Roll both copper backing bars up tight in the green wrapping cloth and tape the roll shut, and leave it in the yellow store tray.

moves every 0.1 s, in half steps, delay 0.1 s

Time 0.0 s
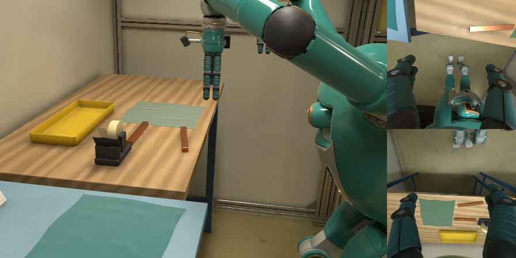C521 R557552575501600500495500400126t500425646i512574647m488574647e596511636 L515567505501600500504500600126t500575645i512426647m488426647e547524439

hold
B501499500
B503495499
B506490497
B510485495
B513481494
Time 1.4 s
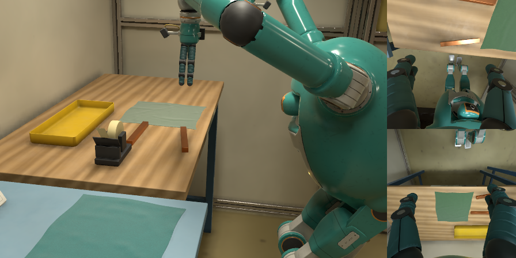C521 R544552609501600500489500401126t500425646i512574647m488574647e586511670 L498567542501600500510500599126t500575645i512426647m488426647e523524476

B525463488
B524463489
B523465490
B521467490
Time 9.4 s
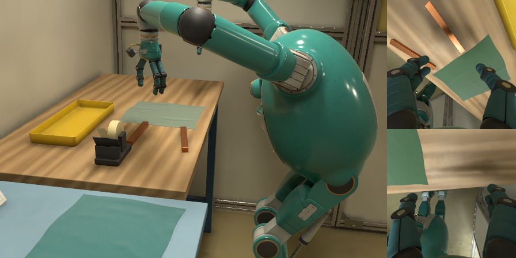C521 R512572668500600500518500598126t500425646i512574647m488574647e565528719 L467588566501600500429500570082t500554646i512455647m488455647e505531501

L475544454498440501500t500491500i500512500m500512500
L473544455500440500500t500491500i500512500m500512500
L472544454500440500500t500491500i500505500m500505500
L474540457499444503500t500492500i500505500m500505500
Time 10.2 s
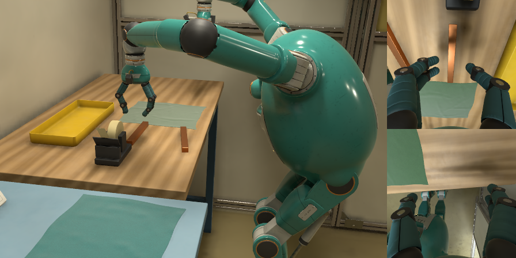C521 R512572668500600500518500598126t500425646i512574647m488574647e565528719 L459601553500600500401500517047t500536645i512471646m488471646e506536495

L501504502t500491498i500504499m500504499
L501526511t500499500i500497500m500497500
L503552521i500497500m500497500e485514515
Re504494498 L501562522t500502501i500496501m500496501e484516516
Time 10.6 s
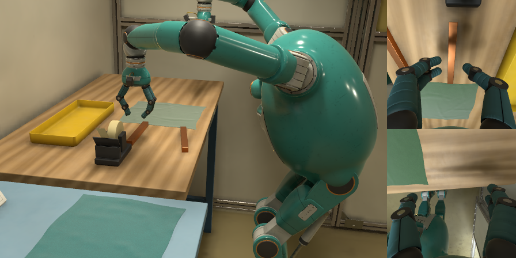C521 R512572668500600500518500598126t500425646i512574647m488574647e565528719 L459605554500600500401500517040t500530644i512473646m488473646e505537495

L500558516e486518512
L502550508
L502544504
L500532500
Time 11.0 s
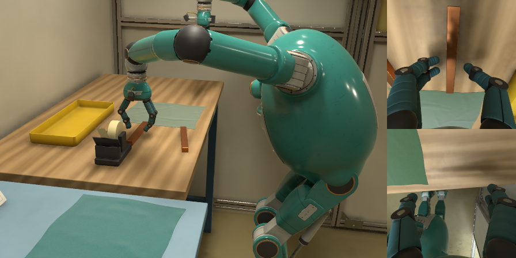C521 R512572668500600500518500598126t500425646i512574647m488574647e566527719 L459618557500600500401500517045t500532645i512470647m488470647e502541499

L500520500
L500510500
hold
hold
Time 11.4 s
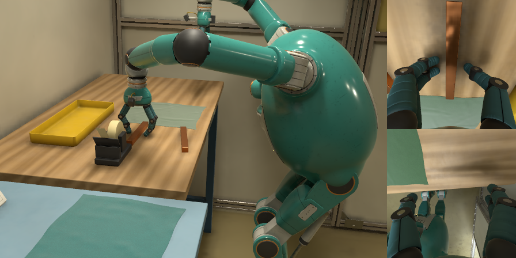C521 R512572668500600500518500598126t500425646i512574647m488574647e566527719 L459620557500600500401500517045t500532645i512470646m488470646e502542499

hold
Lt500495500i500505500m500505500
hold
hold
Lt500495500i500505500m500505500
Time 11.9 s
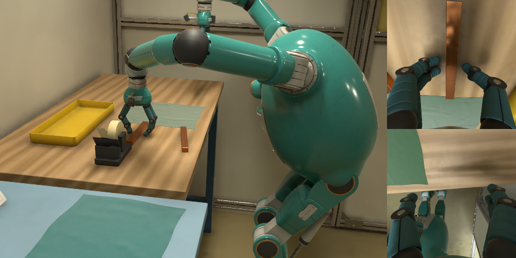C521 R512572668500600500518500598126t500425646i512574647m488574647e566527719 L459620557500600500401500517038t500528645i512473646m488473646e501543499

Lt500495500i500505500
Lm500504500
Lt500495500i500505500m500504500
Lt500495500i500505500m500504500
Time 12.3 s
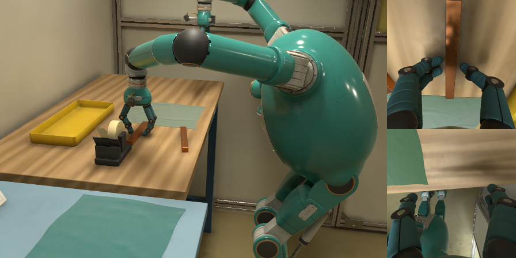C521 R512572668500600500518500598126t500425646i512574647m488574647e566527719 L459620557500600500401500517031t500524645i512476646m488476646e501542499

Lt500495500m500504500
Lt500495500i500505500m500504500
Lt500495500i500504500m500504500
Lt500495500i500505500m500504500
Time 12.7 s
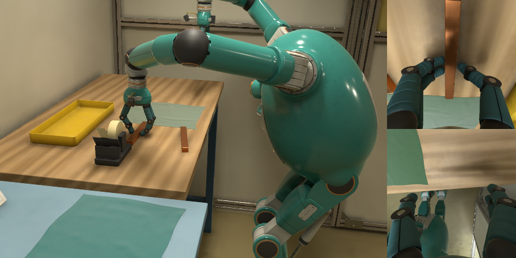C521 R512572668500600500518500598126t500425646i512574647m488574647e566527719 L459620557500600500401500517022t500520646i512481647m488480646e502542499

Lt500495500i500499500m500504500
Lt500495500i500499500m500504500
Lt500494500m500499500
hold
Lt500495498i500504499m500505499
Lt500487493i500512496m500514495
Lt500479488i500519493m500521492
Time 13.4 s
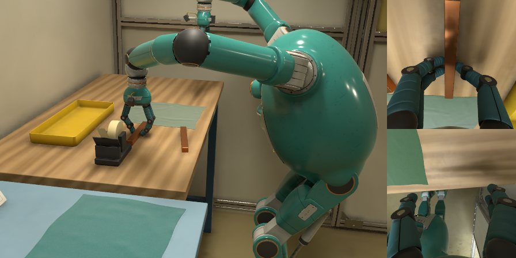C521 R512572668500600500518500598126t500425646i512574647m488574647e566527719 L459620557499600500401499517018t500515646i512480647m488480647e502542499

Lt500477488i500518493m500520492
hold
hold
L502478499
L503452501
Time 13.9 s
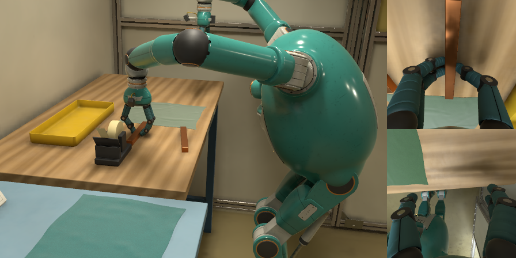C521 R512572668500600500518500598126t500425646i512574647m488574647e566527719 L459620557500600500401500517014t500514645i512483646m488483646e502543499

L507430512
L516428525
L523432538
L524442544e501468522
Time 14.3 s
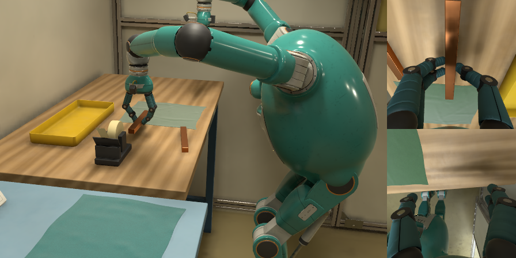C521 R512572668500600500518500598126t500425646i512574647m488574647e566527719 L461608559500600500401500517014t500514645i512483646m488483646e503538499

L517466527
L508486510
hold
L500498500
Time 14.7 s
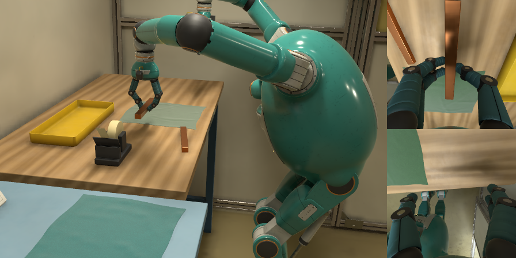C521 R512572668500600500518500598126t500425646i512574647m488574647e566527719 L465601565500600500401500517014t500514645i512483646m488483646e503534502

R502502499t500504500i500496500m500496500 L504500507
R501510493t500512500i500488500m500488500 L529504545
R501520486 L557510587
R502526483t500510499i500489499m500489499 L570512607
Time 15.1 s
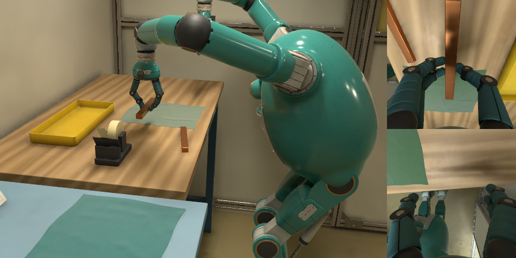C521 R512573667500600500518500598122t500430646i512569647m488569647e565527719 L467602569500600500401500517014t500514645i512483646m488483646e502534504

R502526483t500507499i500490499m500490499 L571512609e478488576
R501524481t500506500i500489500m500489500 L572512607e481486586
R501524481t500506500i500488500m500488500 L570516603502502499500e484490588
R500524484t500506500i500487500m500487500 L559524591
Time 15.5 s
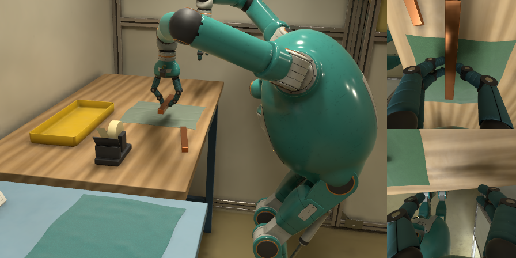C521 R512578663500600500518500598097t500441645i512555646m488555646e563527718 L482605591500600499401500517014t500514645i512483646m488483646e497532520

R501524481t500508500i500488500m500488500 L544534576
R501522481t500508500i500488500m500488500 L526542552
R501524481t500509500i500488500m500488500 L512546530
R501524481t500509500i500488500m500488500 L502538512
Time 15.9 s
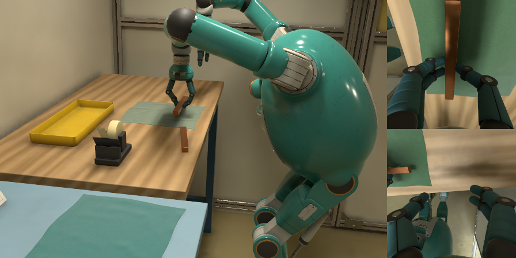C521 R513583660500600500518500598075t500449646i512541647m488541647e560528717 L493612608500600499402500518014t500514645i512483646m488483646e495534536

R501522481t500509500i500488500m500488500 L499528503
R500512488t500509500i500495500m500495500 L500512500
Rt500512500i500495500m500495500
Rt500512500
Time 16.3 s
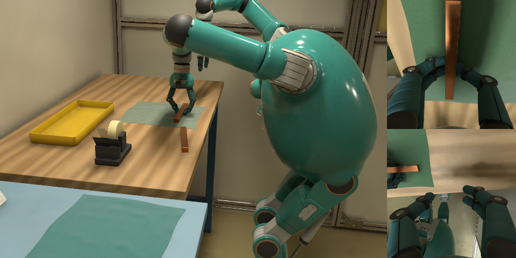C521 R513587656500600500518500598051t500460646i512528647m488528647e558528716 L493619609500600500402500518014t500514645i512483646m488483646e494538538

Rt500501500i500499500m500499500
Rt500506499i500493499m500493499
Rt500504500i500499500m500499500 L500500500t500483492i500513495m500514494
Rt500508499i500496499m500496499 Lt500494498i500505499m500505499
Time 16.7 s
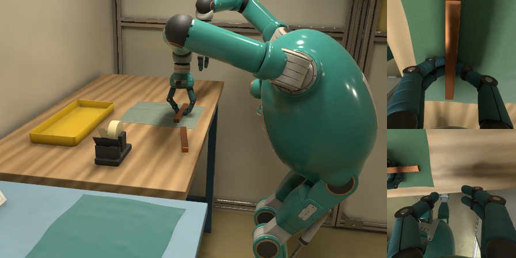C521 R513587656500600500518500598041t500468646i512525646m488525646e558528716 L493619609500600500402500518014t500514645i512483646m488483646e494538538

Rt500502500i500502500m500502500 Lt500501500i500499500m500499500
Rt500501500 Lt500502500i500498500m500498500
Lt500503500i500497500m500497500
Lt500503500i500496500m500496500
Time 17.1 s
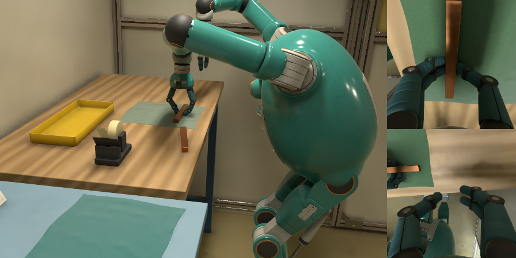C521 R513587656500600500518500598034t500473645i512524646m488524646e558528716 L493619610500600500402500518019t500517645i512481646m488481646e494538538

Lt500509500i500494500m500494500
hold
hold
Lm500498500
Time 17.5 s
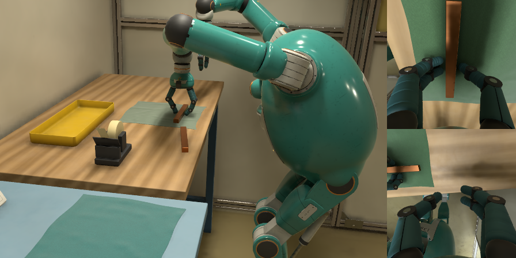C521 R513587656500600500518500598035t500473645i512525646m488525646e558529716 L493619610500600500402500518031t500524646i512476646m488476646e494538538

L499494498
L499466498
R500500500 L500436488
L504436450500496500500
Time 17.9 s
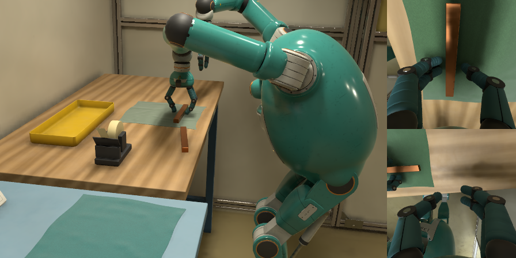C521 R513587656500600500518500598035t500473645i512525646m488525646e558529716 L493616609500600500402500518034t500526645i512475646m488475646e494536538

L509454408500490500500
L511470382500488500500e529476386
L511478375499488498500e538482379
L512482372499486498500e549490377
